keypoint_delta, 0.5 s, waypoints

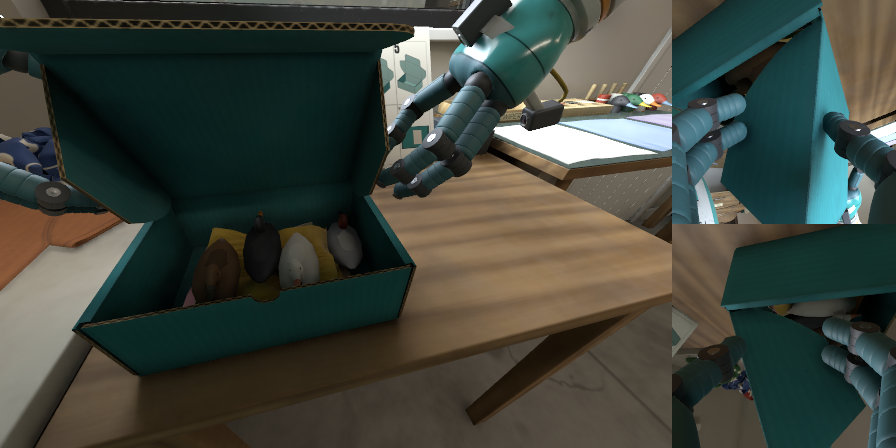R 60 99 236, -63 78 6, 1 9 -100, 56, tips 0 -37 146, 12 36 147, -12 36 147. L -189 85 192, 62 78 9, 25 -30 92, 55, tips 0 37 146, 12 -35 146, -12 -36 147. Base. Head -12 38. Camera 238, 0 61 79, 100 0 0

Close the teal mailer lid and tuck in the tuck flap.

R498502501501501502504502493t500500500i500500500m500500499 L500504495497502491504497519t500496500i500500500m500502500 B500500500
